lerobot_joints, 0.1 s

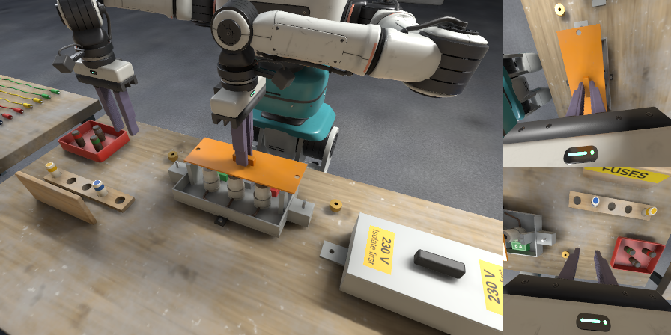R joints 109 54 -100 108 -78 92 -129, 436 -252 127, 1 0 -100, 4 -100 0, 36. L joints 98 26 -85 102 -81 98 -10, 417 72 135, -1 1 -100, 100 4 -1, 13. Torso joints 336. Base. Camera 807 294 521, -65 -34 -68, -45 89 -2
{"right_j1.pos": 108.7, "right_j2.pos": 53.9, "right_j3.pos": -99.6, "right_j4.pos": 107.9, "right_j5.pos": -78.1, "right_j6.pos": 91.8, "right_j7.pos": -129.3, "right_grip.pos": 28, "left_j1.pos": 98.3, "left_j2.pos": 25.5, "left_j3.pos": -84.7, "left_j4.pos": 102.2, "left_j5.pos": -80.6, "left_j6.pos": 97.5, "left_j7.pos": -10.0, "left_grip.pos": 10, "t1.pos": 336.4, "forward.pos": 0.0, "left.pos": 0.0, "turn_left.pos": 0.0}

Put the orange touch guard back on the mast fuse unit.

{"right_j1.pos": 108.7, "right_j2.pos": 53.9, "right_j3.pos": -99.6, "right_j4.pos": 107.9, "right_j5.pos": -78.1, "right_j6.pos": 91.8, "right_j7.pos": -129.3, "right_grip.pos": 28, "left_j1.pos": 97.1, "left_j2.pos": 21.8, "left_j3.pos": -85.5, "left_j4.pos": 99.5, "left_j5.pos": -82.4, "left_j6.pos": 95.8, "left_j7.pos": -9.3, "left_grip.pos": 0, "t1.pos": 336.4, "forward.pos": 0.0, "left.pos": 0.0, "turn_left.pos": 0.0}
